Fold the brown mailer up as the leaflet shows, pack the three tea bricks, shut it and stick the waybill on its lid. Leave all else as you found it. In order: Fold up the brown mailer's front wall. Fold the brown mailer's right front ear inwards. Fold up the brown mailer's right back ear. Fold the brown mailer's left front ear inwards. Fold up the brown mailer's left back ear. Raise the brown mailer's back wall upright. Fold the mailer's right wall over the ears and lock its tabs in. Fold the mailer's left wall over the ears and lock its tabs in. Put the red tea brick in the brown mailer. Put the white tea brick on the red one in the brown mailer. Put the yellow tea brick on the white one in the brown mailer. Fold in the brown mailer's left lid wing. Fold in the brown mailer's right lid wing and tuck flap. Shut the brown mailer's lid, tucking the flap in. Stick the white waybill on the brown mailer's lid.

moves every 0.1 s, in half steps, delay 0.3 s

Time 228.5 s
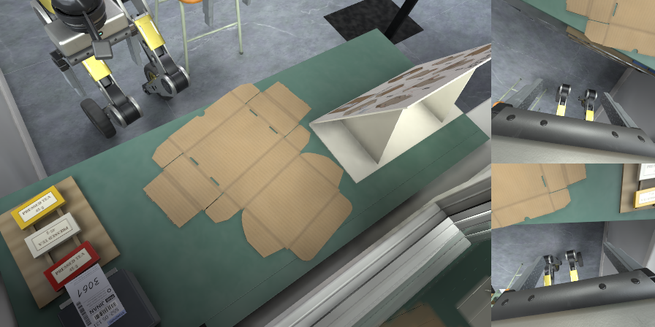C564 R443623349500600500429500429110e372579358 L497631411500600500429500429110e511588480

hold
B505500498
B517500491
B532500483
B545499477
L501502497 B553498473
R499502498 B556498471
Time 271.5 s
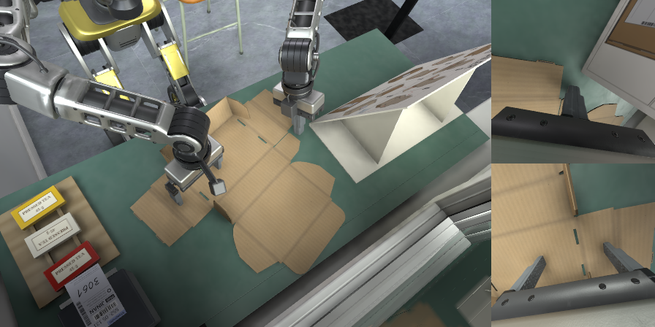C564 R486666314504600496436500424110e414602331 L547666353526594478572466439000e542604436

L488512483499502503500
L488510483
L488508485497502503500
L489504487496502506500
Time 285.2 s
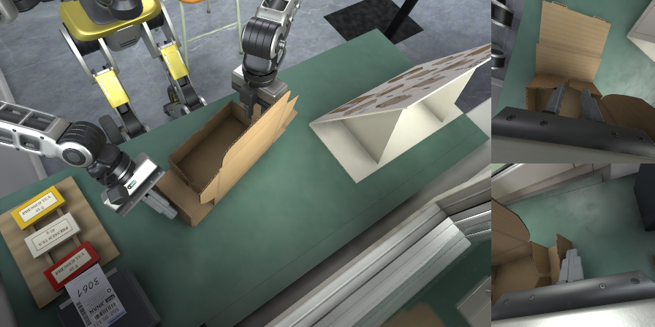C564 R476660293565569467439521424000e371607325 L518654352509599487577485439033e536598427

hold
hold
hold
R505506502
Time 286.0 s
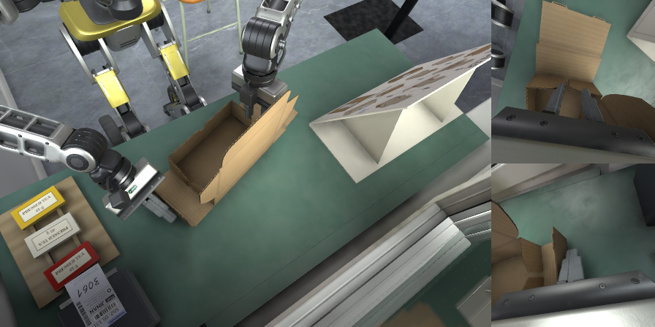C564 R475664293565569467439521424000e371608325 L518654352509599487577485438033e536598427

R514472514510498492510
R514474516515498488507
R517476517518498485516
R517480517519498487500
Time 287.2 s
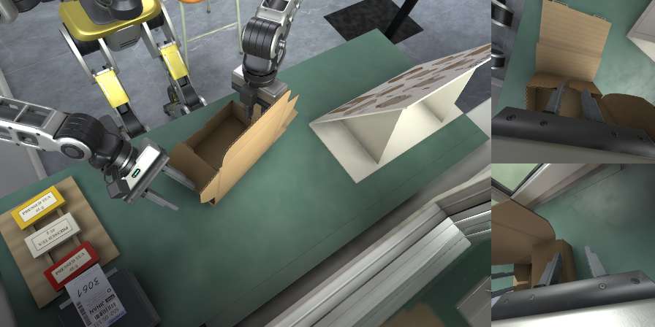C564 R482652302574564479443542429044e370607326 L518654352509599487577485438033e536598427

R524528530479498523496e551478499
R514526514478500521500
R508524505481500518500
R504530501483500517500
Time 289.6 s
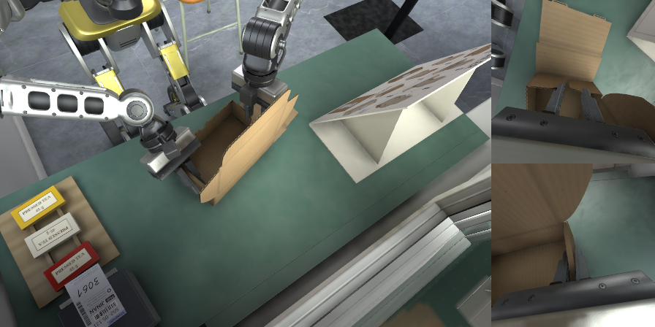C564 R488662309555571456438500422009e389602325 L518654352509599487577485438033e536598427

hold
hold
hold
hold
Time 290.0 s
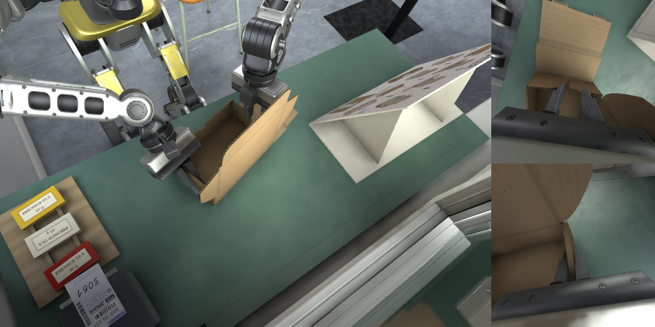C564 R488662309555571456438500422009e389602325 L518654352509599487577485438033e536598427

hold
hold
hold
R498508494500500500505
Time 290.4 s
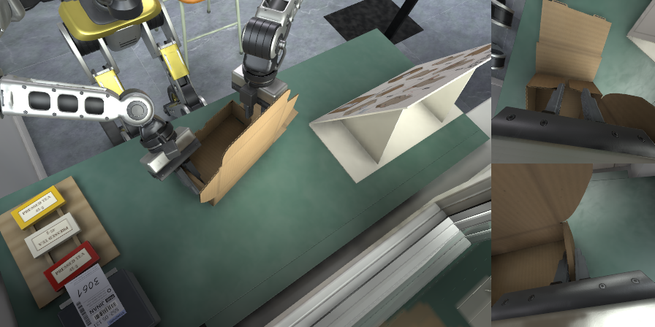C564 R488662309555571456438500422008e389602325 L518654352509599487577485438033e536598427

R498512494
R498518494
R498526494
R498534494
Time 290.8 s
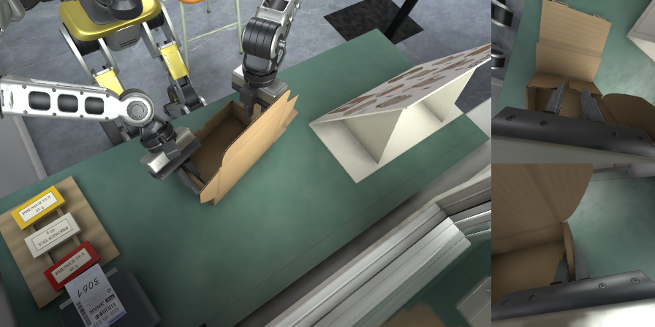C564 R488662309555571456438500422009e389602325 L518654352509599487577485438033e536598427

R498542494501502502505
R498546494
R498548494501500502505
R498544494499500498500
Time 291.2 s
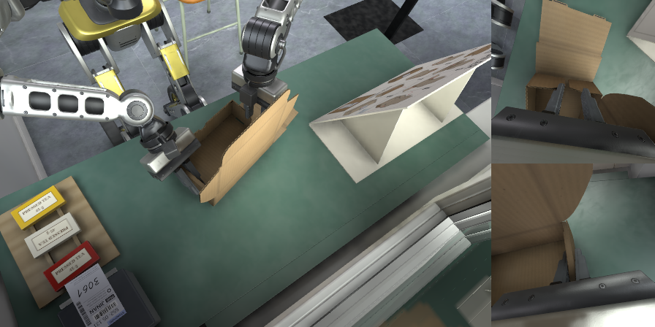C564 R488662309555570455438499422009e389603325 L518654352509599487577484438033e536598427

hold
hold
hold
R500532494
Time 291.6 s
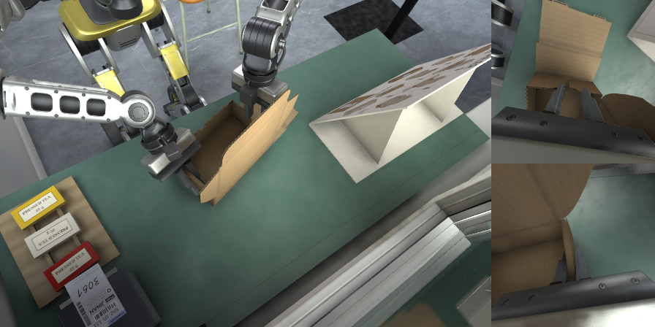C564 R488664309554572456438499422009e390603325 L518654352509599486577484439033e536598427

R500524494
R500514494
R500508494
R500506494
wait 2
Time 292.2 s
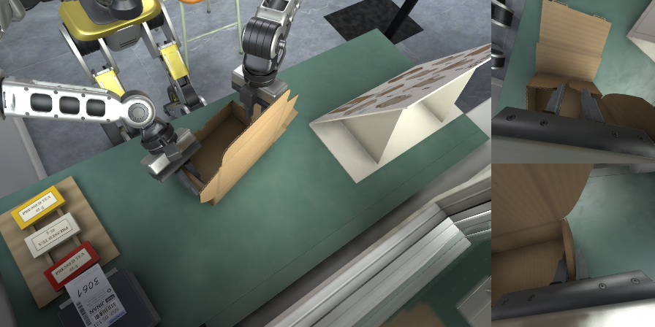C564 R487664309554572457438500422009e390603325 L518654352509599487577485438033e536598427

R500508494497502497490 L501490508505504502500
L498452513506508500486e495470508
R500510494 L496442518503520497500
L499462526502532493479
R501510496497500497500 L507484530502536493500
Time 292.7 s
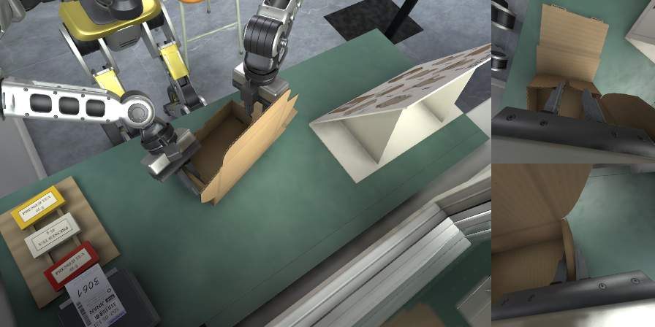C564 R488664309554572457438500422009e389603325 L518652353508599489576486437037e536598427

L508490529501536491493
L511496526502536489500
L515502522503534484500
L518506519502534482500
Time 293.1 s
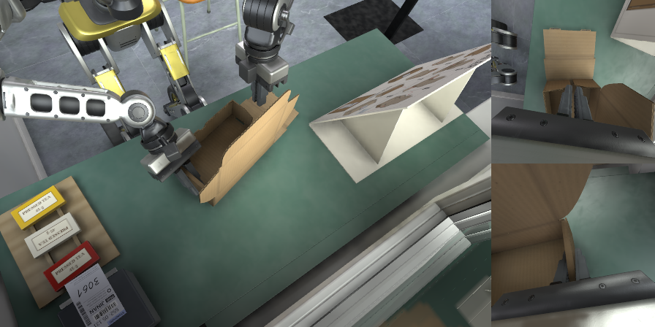C564 R487663309554572456437500422009e389603325 L518644359511599487559483421000e537593432

L519508517502534482500
L519508517502532482500e506492521
L520508514501532480500e506494521
L520508514501532480500
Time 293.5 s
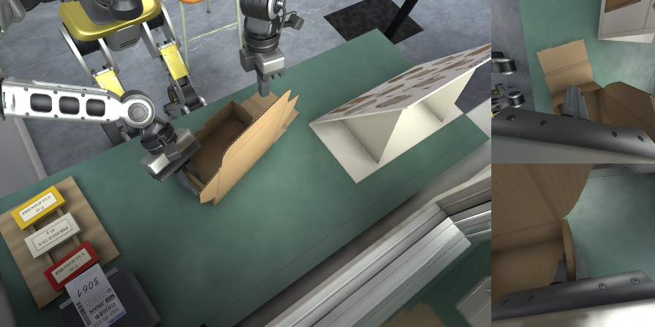C564 R487663309554572456437500422009e389603325 L521644364519597484534479408000e539593437

L520510514501532480500
L520510514501532480500
L520510514501532480500
L522510513501532480500
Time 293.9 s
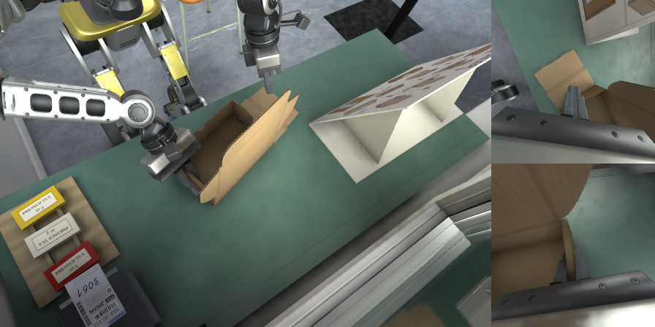C564 R487663309554572456437500422009e389603325 L525645367529594480507477403000e541592442

L523510515501530478500
L525514516503530478500
L529518515502530476500e507504531
L531520516502528476500
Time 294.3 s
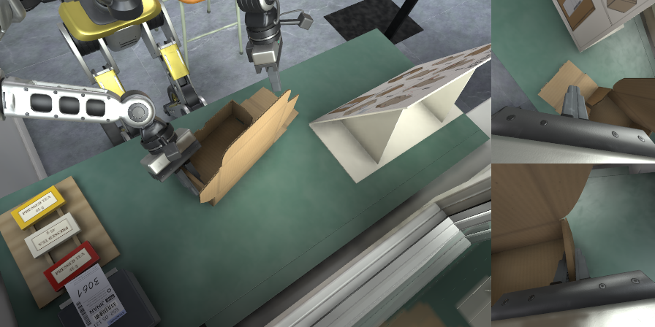C564 R487663309554572456437500422009e389603325 L530647370537589472479479405000e543593448

L534522517501526474500
L534526517502526471500
L533530516503524473500
L526548512501520478500
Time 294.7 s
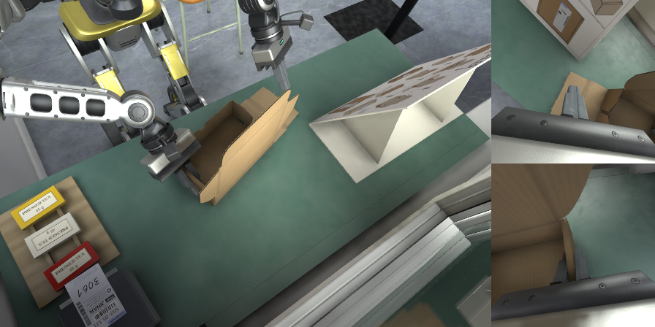C564 R487663309554572456437500422009e389603325 L536651374546581464456486412000e545595455

L517566506500516483500
L506554500500510489500
L499532496
L495516493e499500485
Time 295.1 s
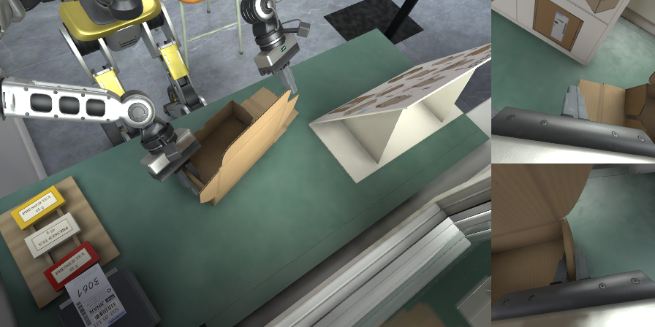C564 R487663309554572456437500422009e389603325 L542660377553573456439496420000e547600462

L495510491
L491510486
L490512484
L490512484
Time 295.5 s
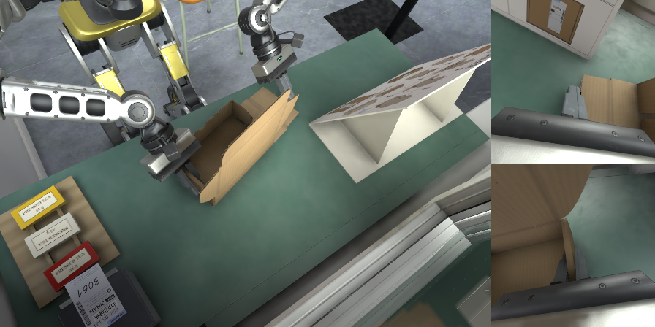C564 R487663309554572456437500422009e389603325 L542665377555570455437499422000e548604460

L490512484
L490508484499502504500
L491504486496502508500
L491500486491504510500
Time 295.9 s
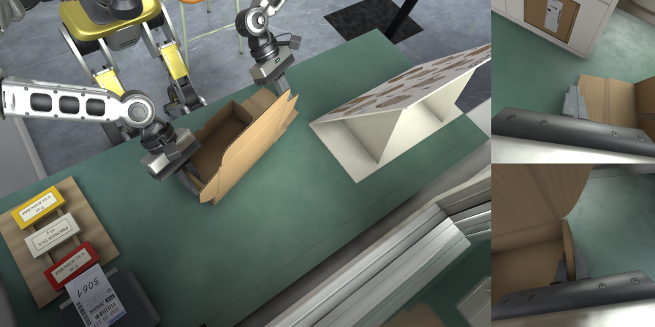C564 R487663309554572456437499422009e389603325 L541665376556570456438500421000e547603457

L491494488489504510500
R504510499 L491488488489504510500
L490484489489502510500
L490482491490502508500
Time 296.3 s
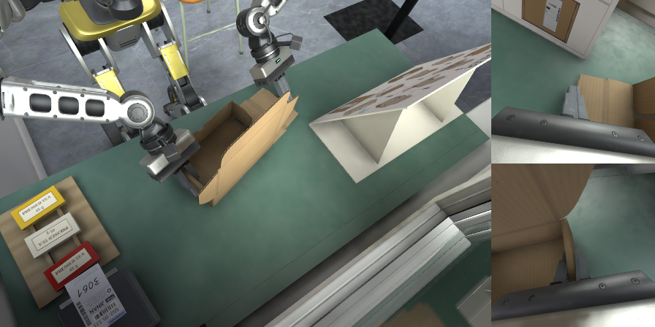C564 R487664309553572456437499422009e389603325 L541665375553571454438495421000e547604458

L490484491492502507500
L490488491
hold
L491498493497504503500
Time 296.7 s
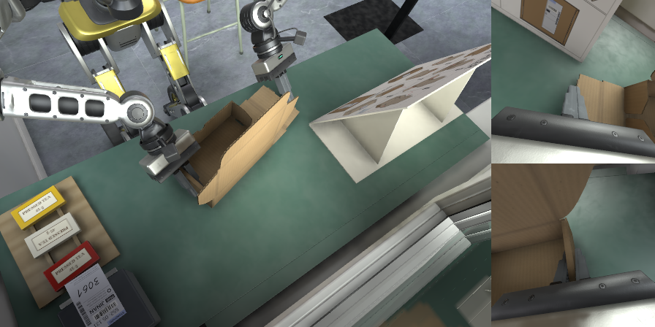C564 R487664308553572456437499422009e389603325 L541662374550570450439488422000e548604462

hold
hold
L490490491495502504500
L489478487492502507500
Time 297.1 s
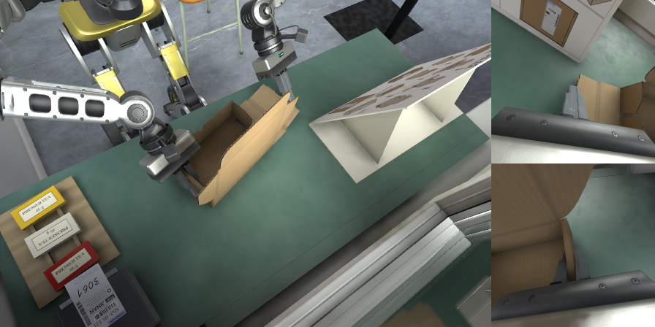C564 R487664308553572456437499422009e389603325 L540661374549570448439486422000e548604463

L482472481492502507500e497484497
L478472474492502507500
L473476467494502507500
L471486466496502506500
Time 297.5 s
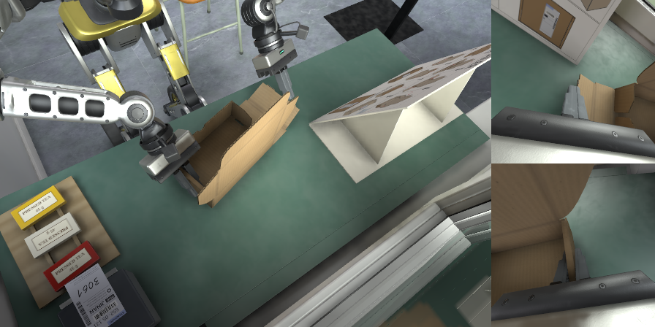C564 R487664308553572456437499422009e389603325 L540658373547570446439482423000e548604464

L472502465
L476514470
L485534482
L495544493502500499500
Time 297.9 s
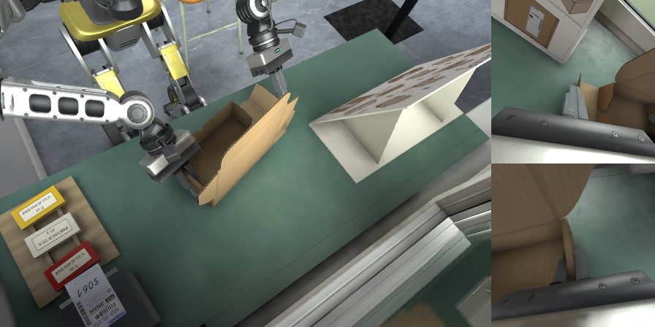C564 R487664308553572456437499422009e389603325 L534653367545569443439477424000e547600459

L501546502504500499500e502514489
L504542505504502499500e499510492
L503528503e502510499
L502510499e499504498
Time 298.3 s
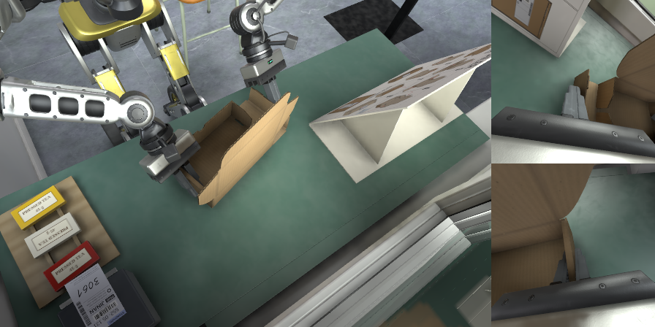C564 R487664308553572456437499422009e389603325 L532660364546569444439478424000e547603453

Le499500498
hold
hold
R504510501 L498506494
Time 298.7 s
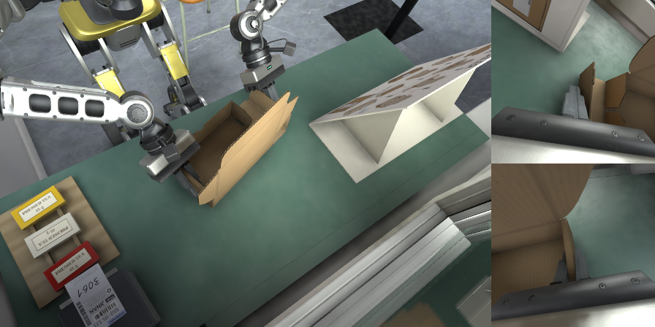C564 R487664308553572456437499422009e389603325 L533664365545569444438479424000e547604452

L496508489502500499500
L494500489
L494490489500500500500
L491478486495502504500
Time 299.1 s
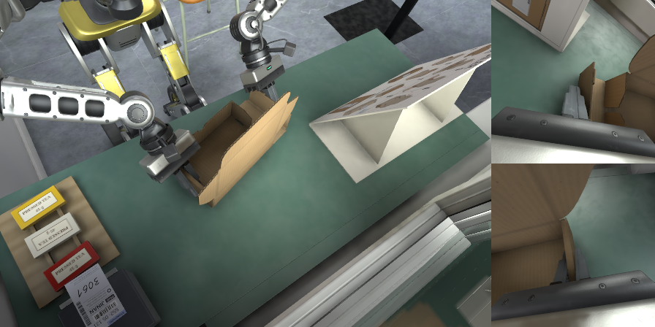C564 R487664308553572456437499422009e389603325 L532664364545569444439479424000e547604452

L488470483488502509510
L485470482483502512507
L482474479482504515509
L482478481482504515500
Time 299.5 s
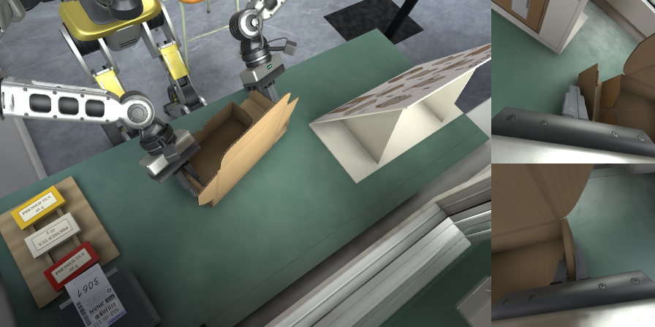C564 R487664308553572456437499423009e389603325 L532661363545570444440478424000e546603451

L480484480483504512520
L480490480490502508500
L478498476496502506513e497494480
L474500471499502504500e491490465
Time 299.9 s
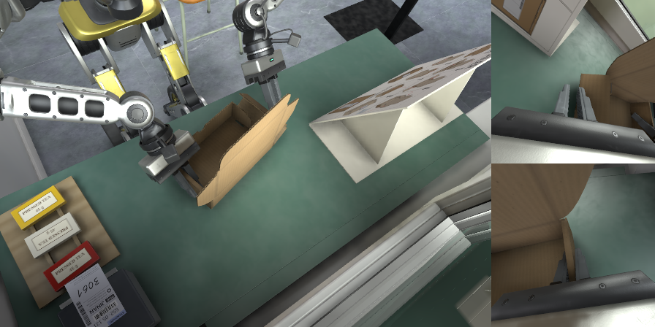C564 R486664308553572455436499423009e389603325 L530655361539566435442463427028e547604455

L471504466e490494455
L470506464509502497500e482488440
L472510463516502490496
L467516461520504486500
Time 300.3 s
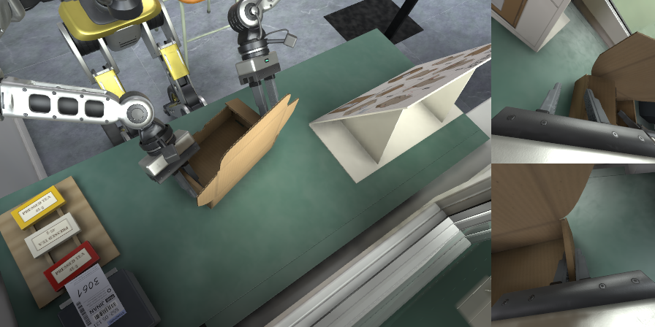C564 R487664308553572456436499423009e389603325 L525652355536564432443457430044e546603451

L473528472527502482495
L488522483525500482500
L495520491522500484500
L499526496520500484500
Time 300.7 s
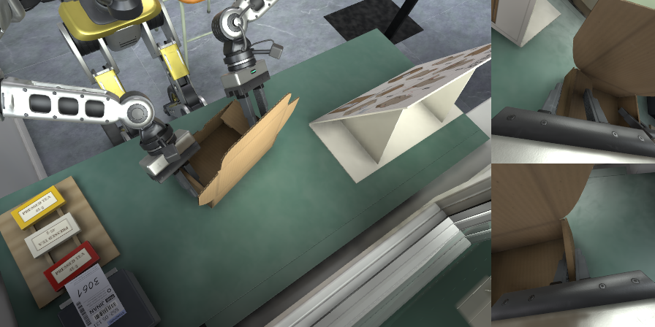C564 R487664308553572456437499422009e389603325 L519653348541568439440470426039e542600438

L499532498518500485500e476498462
L500536500517500488500e477500466
L500534500516500490494
L503524503509500495500
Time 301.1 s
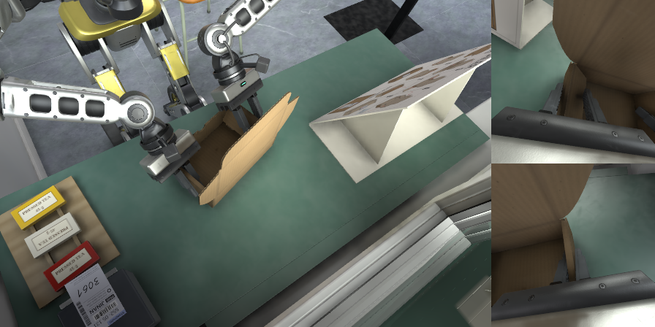C564 R487664308553572456437499422009e389603325 L518658346550571450437490423039e536598427

L507516506504500499483
L510512511
L509510507497502499490
L509508507497502499490
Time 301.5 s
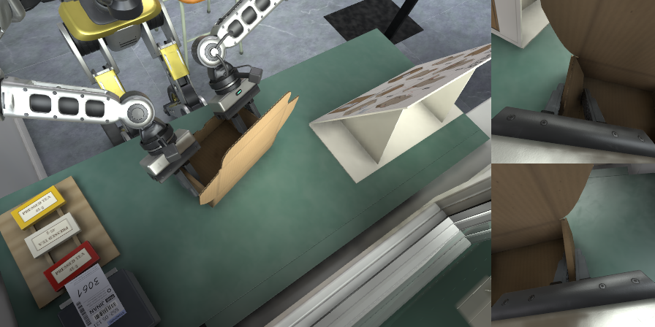C564 R487663309554572456437499422009e389603325 L519662347555571457438500422029e533598422

L506508504499502498491
L505508502499500498491
L504508501499500498492
L503508501499500498493
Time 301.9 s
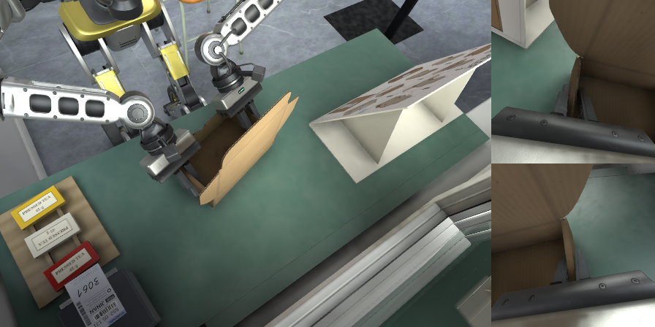C564 R487664309554572456437499422009e389603325 L519662348554572456437500422016e534598424

L503508501499500498493
L502508499499500498494
hold
hold
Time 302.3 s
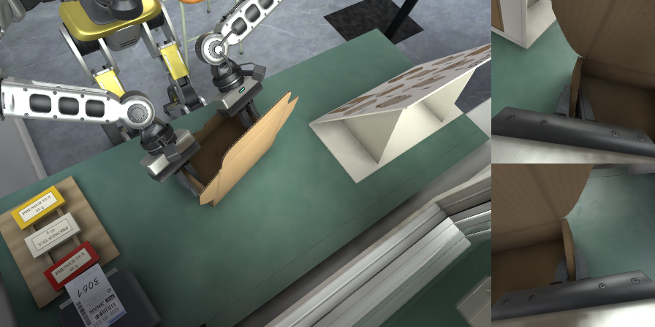C564 R487664309554572456437499422009e389603325 L520662349554572456437500422012e534598424

hold
hold
hold
hold
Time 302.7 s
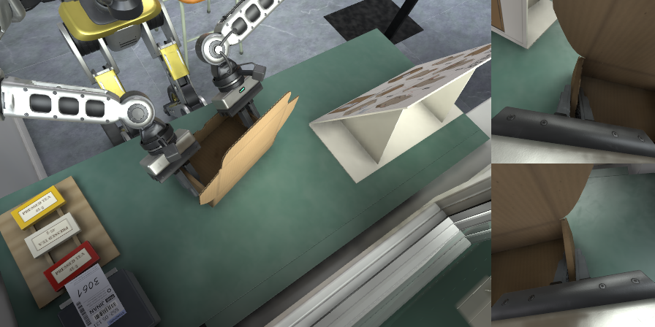C564 R487664309554572456437499422009e389603325 L520662349554572456437500422010e534598424

hold
L501506497
hold
hold
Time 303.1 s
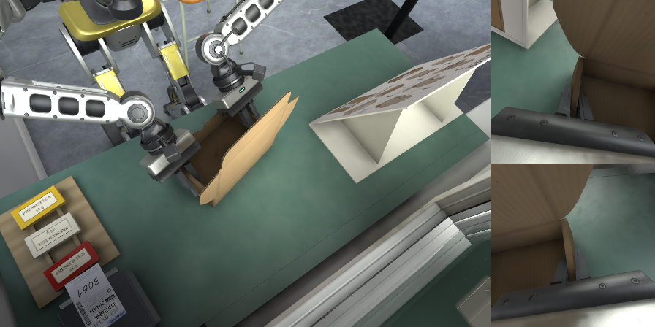C564 R487664309554572456437499422009e389603325 L520662349555572456437500422010e534598424

hold
L501506497499502498495
hold
L501506496500500500505
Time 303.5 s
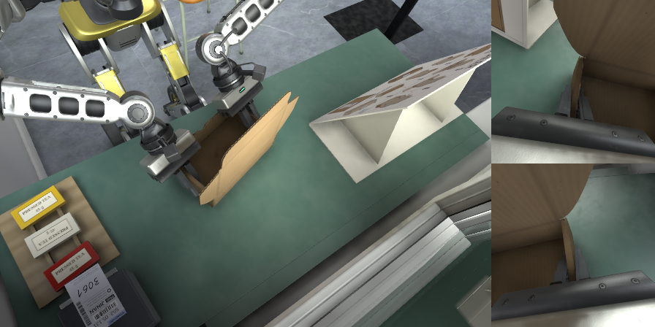C564 R487664309554572456437499422009e389603325 L520662349555572456437500422009e534598424

L501510496
L501514497
L501520497
L501528497
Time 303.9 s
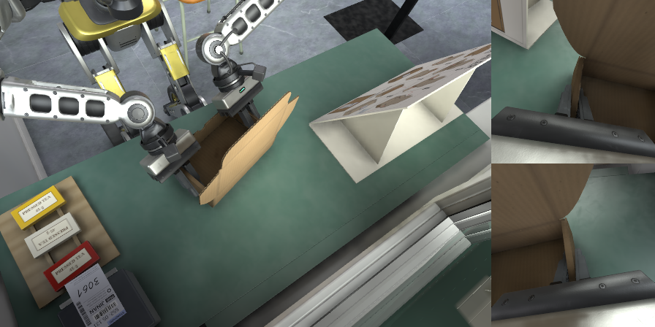C564 R487664309553572456437499422009e389603325 L520662349554572456437500422009e534598424

L499536498500500500505
L499542498
L501546497499502498500
L501544497499502496505
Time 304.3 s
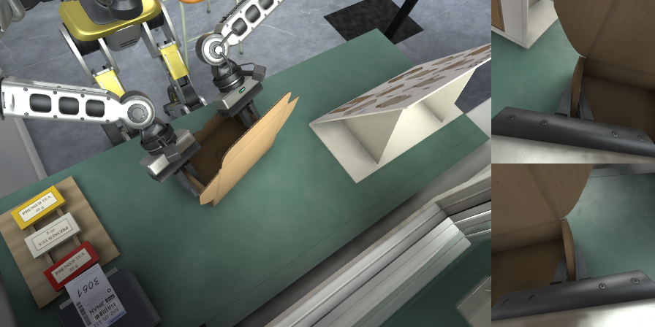C564 R487664309553572456437499422009e389603325 L520663349555571456437500422009e534599424

L501546497
hold
hold
L503542497
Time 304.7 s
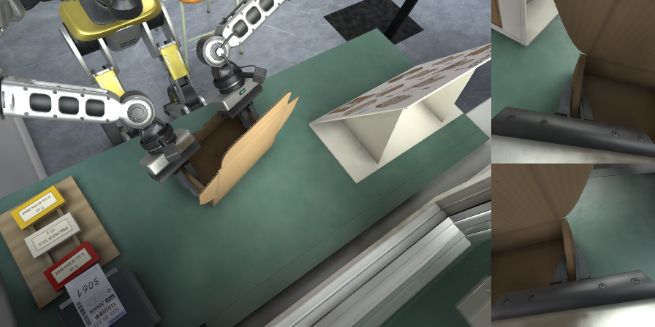C564 R487664309553572456437499422009e389603325 L520664349553573458437500422010e535600424

L503534497
L503524497
L503516497e495500493
L502508495
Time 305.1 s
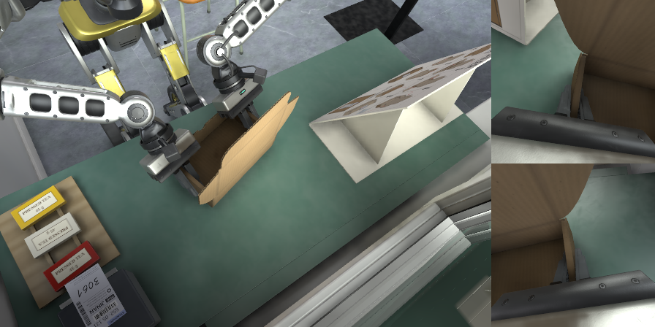C564 R487664309553572456437499422009e389603325 L520664349553574458437500422010e535600424

L502508495
L502508495
hold
hold
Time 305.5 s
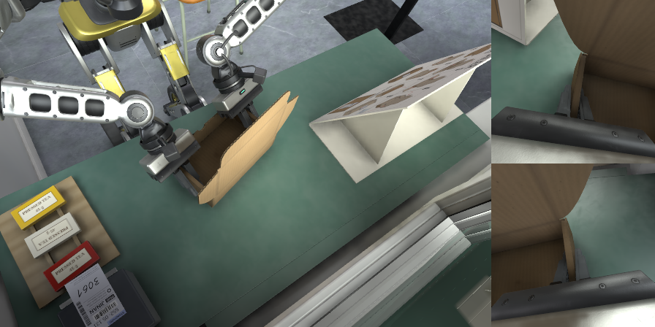C564 R487663309554572456437499422009e389603325 L520664349553573458437501422010e534599424

R503510497499500498525 L502508495494502496490
R501508496
hold
R497502497
R483472511e478480504
R465438526499502498500e456462508 L503508497496500495500
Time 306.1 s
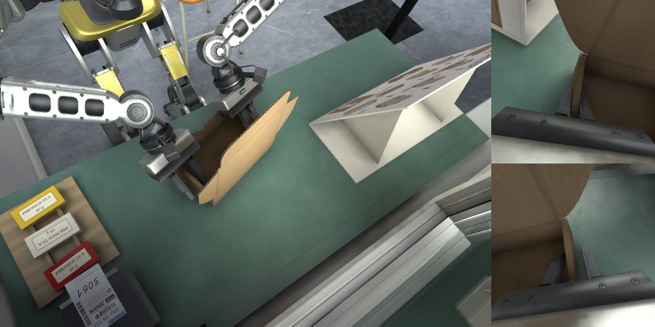C564 R487663309554572456437499422034e389603325 L520664349553573457437500422009e534599424

R461416523501506497500e453458511 L504504499
R467422508502514499503e468462512 L503502497496500495500
R471450491504524501500e486472509 L497502499497508497500
R473476480506532500504 L492502501497518497500
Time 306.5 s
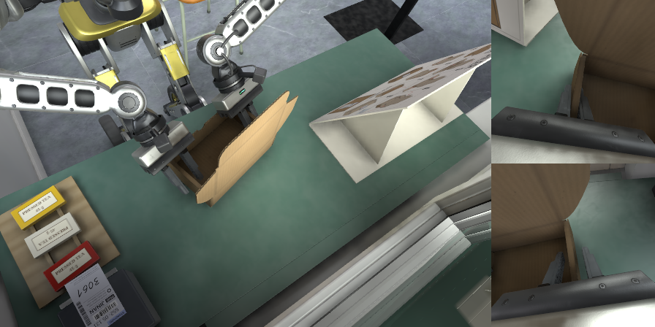C564 R483657311554571455437499423034e384599326 L520664349553573457436500423009e535599424

R473490472506534500500 L489504504499522498500
R473496472506536500500 L487504505499522498525
R474498471506536500500 L491506503499514498500
R475498473506536500504 L496510501
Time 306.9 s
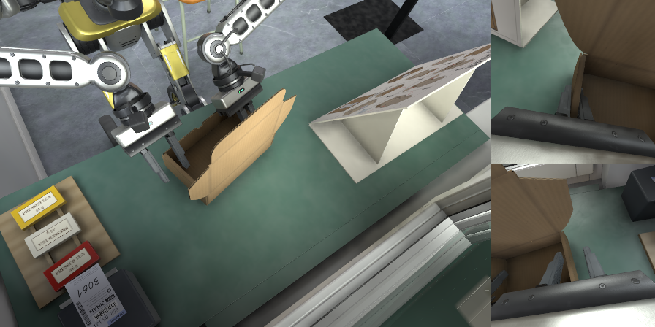C564 R476645310546572449425502434039e380593327 L519663349551572453432500427009e535599426

R475498473507536502500
R475498473507536502500 L498506505497502499500
R473498474506536500500 L485476518
R473498474506536500504 L472440534497500499497e499460520
